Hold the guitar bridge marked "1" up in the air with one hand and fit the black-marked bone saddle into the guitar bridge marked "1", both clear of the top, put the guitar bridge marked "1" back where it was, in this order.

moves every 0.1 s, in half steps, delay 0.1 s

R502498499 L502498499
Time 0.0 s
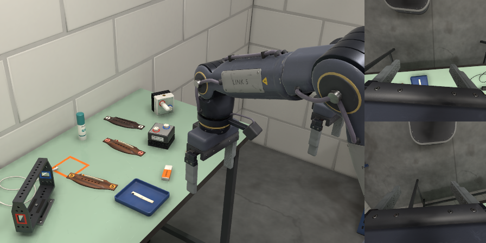C531 R591648474500600500431500428110e658550468 L517644434500600500430500428110e555554373

B503499499
B510497496
B520494492
B530491488
B538488484
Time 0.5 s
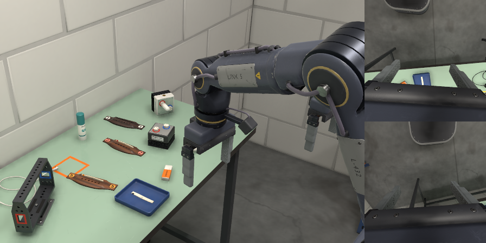C531 R589648480500600500429500429110e657550472 L515644441500600500429500429110e553554378

B546486481
B553484478
B559482476
B563480474
B564480474
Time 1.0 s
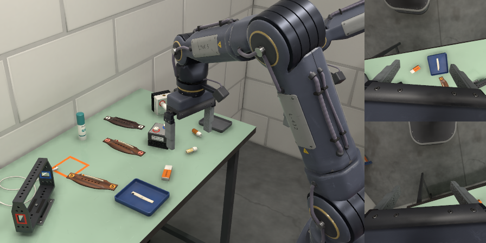C531 R582648509500600500424500435110e650550494 L505644476500600500424500435110e539554408

B565479473
B564479473
B561481475
B559482476
B553484478
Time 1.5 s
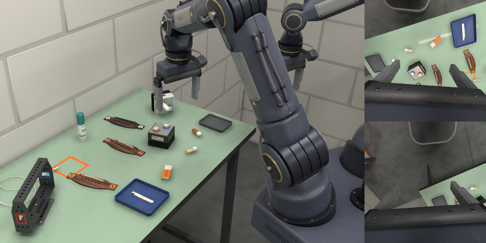C531 R578648546500600500418500443110e644550524 L498644521500600500418500443110e525554449

R501500499 B546486481
B538488484
B528491488
B518495492
B508498497
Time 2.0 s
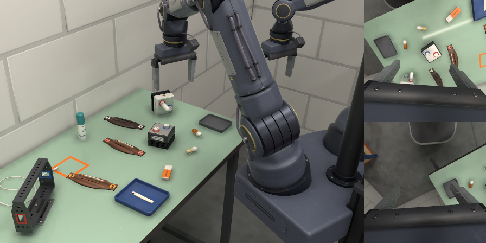C531 R577648569500600500415500448110e642550545 L496644548500600500415500448110e518554478

hold
hold
hold
hold
R491500497497500506460 L495506485500498500460
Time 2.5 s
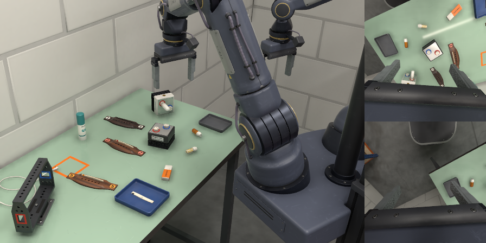C531 R577648569500600500415500448110e641550547 L496644549500600500414500448110e517554480

R480498495495500511460 L491512466500494500460
R463500492490502519460 L483524442500490500460
R448502491485502527460 L476534421500486500500
R438500490482502533460 L470540407500484500500
R436498488484502534460 L469540403500484500500
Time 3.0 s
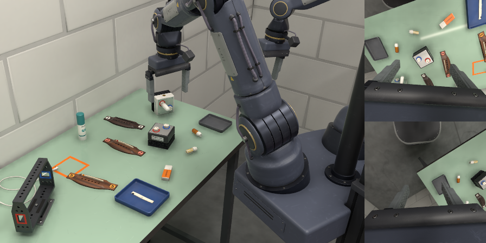C531 R567648568484598491416481450064e641551549 L491650536500600500419500441110e517553474

R436498488484502534463 L467542402500484500500
R435498490482502536500 L469542400500482500500
R436498491481502534500 L470542402499482501500
R438498490481502534500 L470542404499484501460
R438498490482500536500 L469542403500484500460
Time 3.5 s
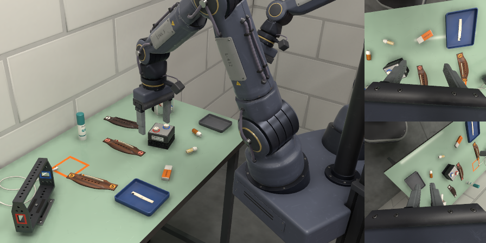C531 R550648566454586476426449457020e639554556 L482662509500600500430500429074e518552464

R438496490482500536500 L470542404500484500460
R438494490482502536500 L470546407499484501471
R439494491482502536500 L473548418499486501500
R439494491481502534500 L482556438500490500500
R439494491481502534500 L488562458500492500500
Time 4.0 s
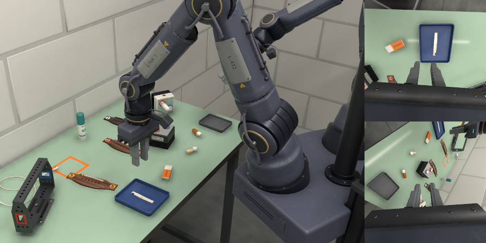C531 R532647563430562465447422468020e638565572 L473675486500600500440500420024e515554461

R443494492484502534500 L497552480
R449494492484502531500 L500538492
R463492495488502524500 L501518499
R474494495492502517500 L500506500
R490496496496500510500
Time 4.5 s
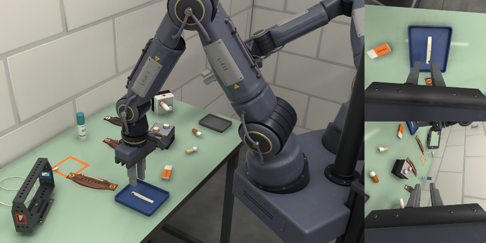C531 R519646562416537459468407481020e637587591 L472686482500600500442500419024e506558466

L503498500
R501498499
hold
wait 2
R504498499
hold
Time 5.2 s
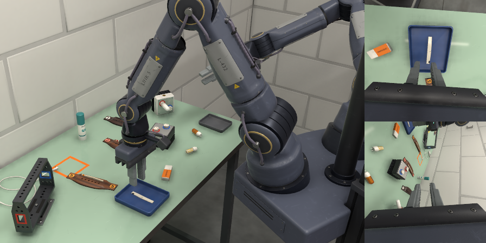C531 R518646562415534459471406482020e638592593 L472686482500600500442500418024e506559466

hold
L503498500
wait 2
L500508494500500500497
L500518492
L497530492
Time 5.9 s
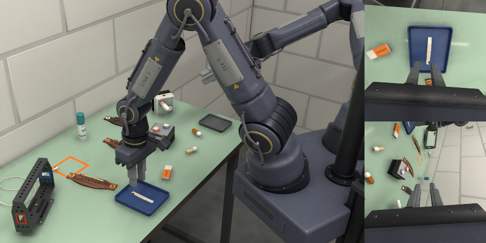C531 R518646562416534459471406482020e638592593 L472687482500600500442500418023e506559467

L496538490
L497534492
L501524496
L501514499
L503506500500500503497
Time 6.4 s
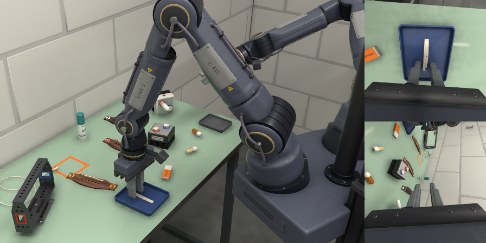C531 R518646562416534459471406482020e638591593 L471696480501600500442500418021e499564469

hold
L503498500500500500500
hold
L501500499500500500497
hold
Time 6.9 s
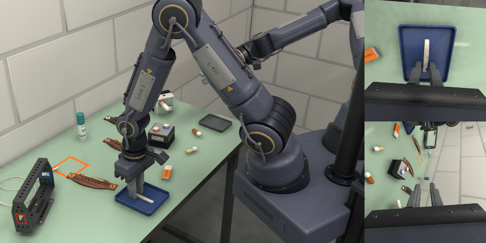C531 R518646562416534459471406482020e638592593 L471696480500600500442500418015e498564470

L501498499500500500497
hold
L501498499500500500497
hold
hold
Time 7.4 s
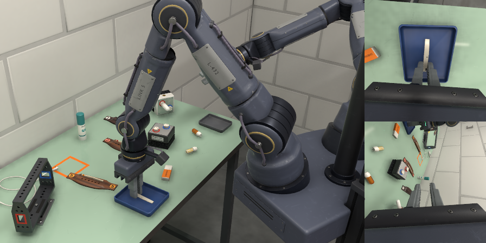C531 R518646562416534459471406482020e638592593 L471696480500600500442500418009e498565470

hold
L503486500
L503472503
L506458511501494499500
L512450525500488497500
L521448545498480493500
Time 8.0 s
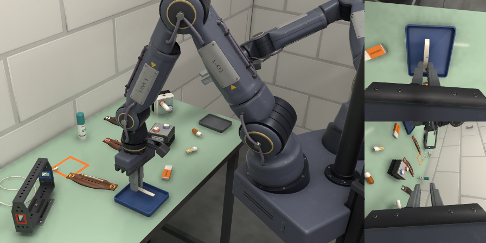C531 R518646562416534459471406482020e638592593 L472690482501600500444501417009e502561468

L527452565498472490500
L530458576500466489500
L534462580500466489500
L534462580500466489500
L534462580501464487500
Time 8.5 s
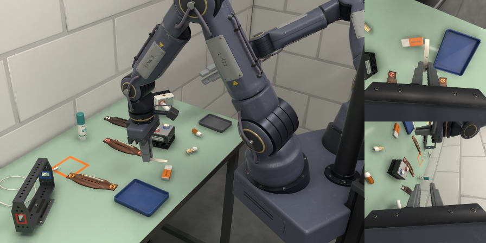C531 R518646562416534459471406482020e638592593 L480678501510600500469503405009e510556471

L533460581501464487500
L534460586500464489500
L534460583500464489500
L534460583501464487500
L534460583501464487500
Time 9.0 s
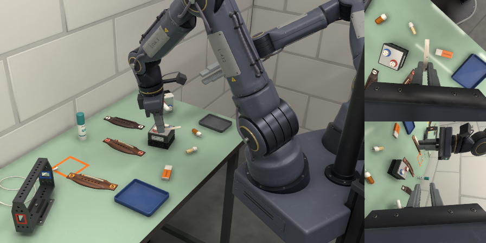C531 R518646562416534459471406482020e638592593 L488668523519598505503505400009e514555477

L533462581500464489500
L533460584500464489500
L533460584500464489500
L534462580501466490500
L534464574501470490500
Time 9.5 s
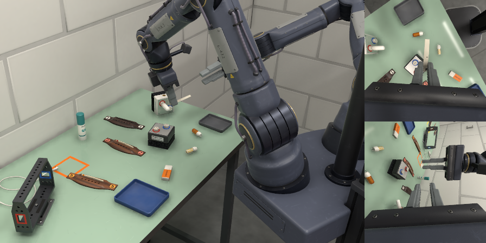C531 R518646562415534459471406482020e638591593 L497657546527596512536502407009e516555484

L538466564503476491500
L539470552501484496500
L543474539500492497500
L540480528
L531486516
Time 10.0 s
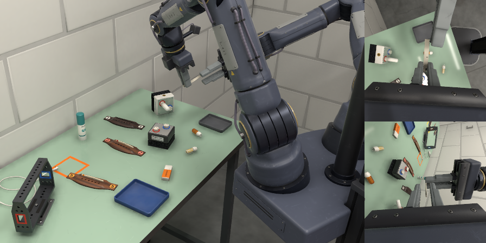C531 R518646562415534459471406482020e638591593 L507650560529594517551499414009e520555489

L523490511
hold
hold
hold
L501498499
hold
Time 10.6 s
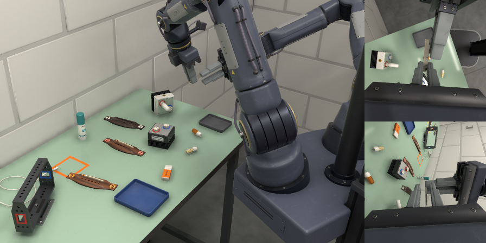C531 R518646562415534459471406482020e638591593 L511648563530594517551500414009e522555490

R499498499
R497500500499500499500
R496500501
R496500501
R497500500499500501500
hold
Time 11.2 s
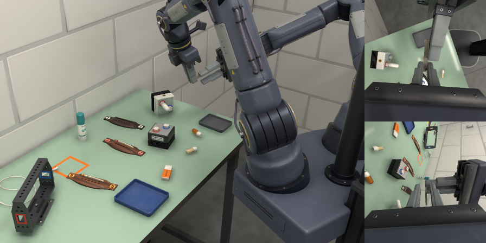C531 R517646562416534458470406483020e637591593 L511648563530594517551500414009e522555490

hold
R501498499500500500480
hold
hold
hold
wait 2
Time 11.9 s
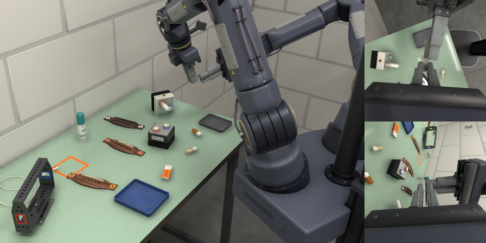C531 R517646562416534458471406483003e637592593 L511648563530594517551500414009e522555490

hold
hold
L501498499501500501515
hold
hold
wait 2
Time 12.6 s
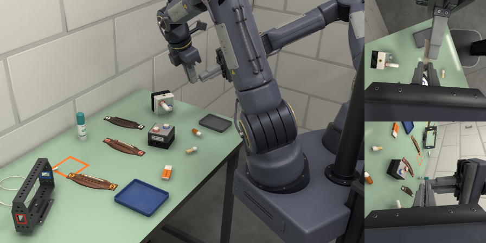C531 R517646562416533458471406483002e637592593 L511648563529594517551500414010e522554489

hold
L497498494
L488498489
L476498485
R501498499497502497500 L462502485499504501500
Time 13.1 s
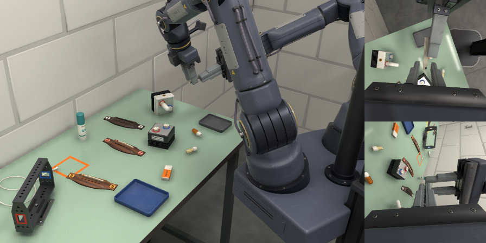C531 R517646563416534458471406483002e637592593 L510648562529594518551500414024e521554489

R500498500491504494500 L449510490499512504534
R499498499484506490500 L439520500500520508500
R497496500480510486500 L435530510500528508500
R497494500474512483500 L431538517500532511500
R499496501473512482500 L434540520500532514500
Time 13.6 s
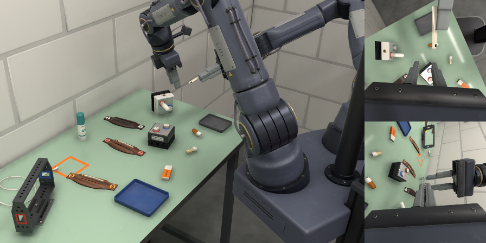C531 R516646563416535459464407495002e635589592 L495652561527595513538502407034e516559494

R500496500470512482500 L431540522500534514500
R499496501471512484500 L432538521499534513500
R499496501473512482500 L432538521500534514500
R499494501471512481500 L431540522500534514500
R499494499470512482500 L431540522500534514500
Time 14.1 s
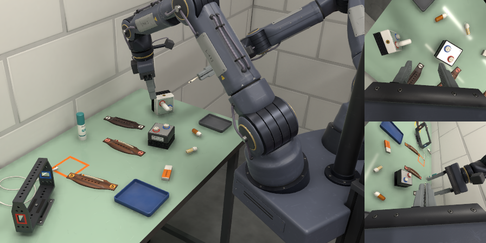C531 R516645564417538458450417524002e632583588 L477663567518598506507504400058e508571507

R499496499471512484500 L430540524500534514500
R499496501471512481500 L430538524500534514500
R499496501471514481500 L431540522500534514500
R499496499473512482500 L435540521500532514500
R500496500473512482500 L442544519500528511500
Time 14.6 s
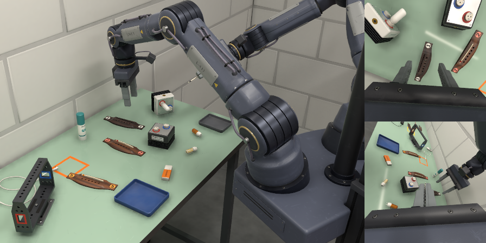C531 R515644564419540457442437551002e628578584 L458674574507600501474503403058e500587517

R500494500474512483500 L456548516500522508500
R500496500479510488500 L472546509502514507500
R500498500484506490500 L489536503
R501498499491504494500 L499522501
hold
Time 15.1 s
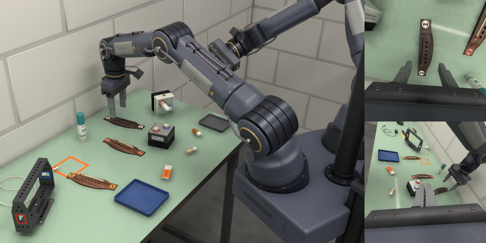C531 R514643564420542456440458568002e625575581 L447686578501600500458501409058e496601521

hold
hold
L503498497
L503500497
L501508499
L501518499
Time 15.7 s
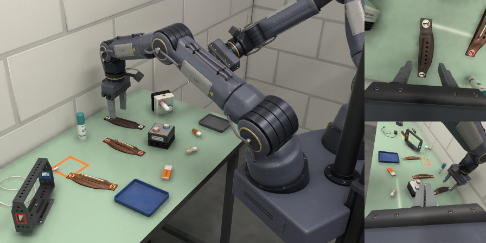C531 R514643564420542456440459569002e625574580 L447688578500600501458501409058e496602522

L503528497499500501500
L503534497
L501532499
L501524499
L503512500
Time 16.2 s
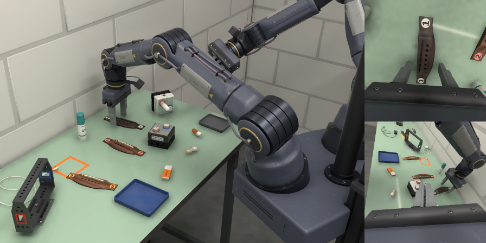C531 R514643564420542456440459569002e625574580 L447695578500600500458500409058e495606523

L501504499
L501500499
hold
L504498499500500500460
L503498497500500500460
L501498499500500500460
L501498499
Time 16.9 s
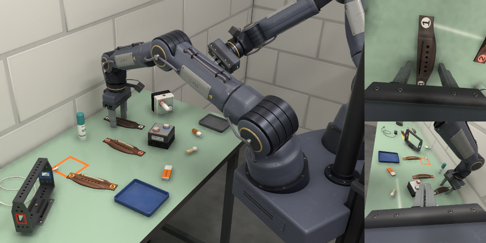C531 R514643564420542456440459569002e625574580 L447697578500600500458500409058e495607523

L501498499500500500460
L503498497500500500463
hold
hold
hold
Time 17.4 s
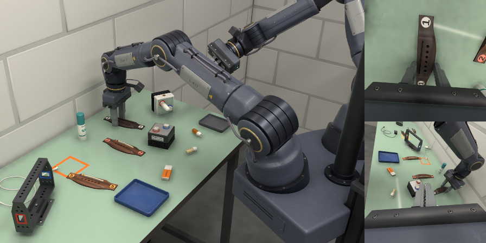C531 R514643564420542456440459569002e625574580 L447697578500600500458500409037e495607523

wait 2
R501498499494502497500 L503486500
R500498500489504495500 L504472499
R500496500483506489500 L513456496501496499500
R500494500477510486500 L524450490500488497500
R500494500473512482500 L542448482498478493500
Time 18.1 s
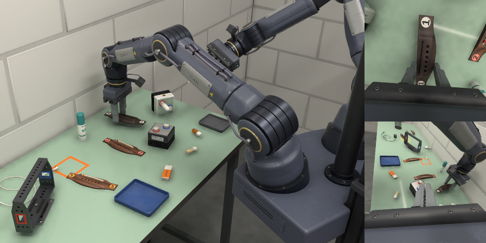C531 R514643565421542455441470575002e624574580 L449691577501600500460501408037e495603522

R500496500471512484500 L558454478498472490500
R499496501473512485500 L567458473500468489500
R499496501477510486500 L570462473501466487500
R500496500484506490500 L573462473501464487500
R501496499491504494500 L572462472500464489500
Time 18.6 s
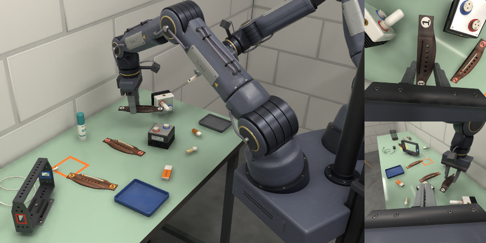C531 R513642565423542453447497585002e621572578 L465680571510599502488503401037e501585516

L572462472500464489500
R501498499 L573462473501466487500
R501500499500500500500 L573462473500464486500
L570464473498466487500
L572462475500466489500
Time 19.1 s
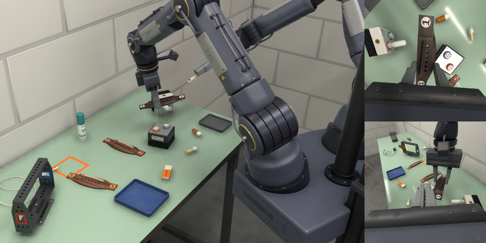C531 R513642565423542453448500585002e621572577 L482671565518598507518503402037e509570507

L572462475500466489500
L567462476500466489500
L566462480500468489500
L561462489501476490500
L555462500500484494500
